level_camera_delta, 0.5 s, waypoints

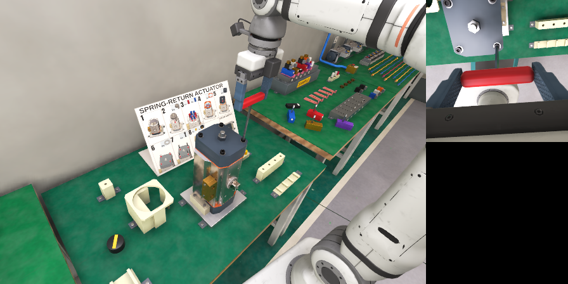R 122 288 513, 0 100 0, 73 0 68, 89. Base. Camera 1451, 5 65 76, 100 -8 0

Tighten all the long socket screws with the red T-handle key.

R501498498501500501490
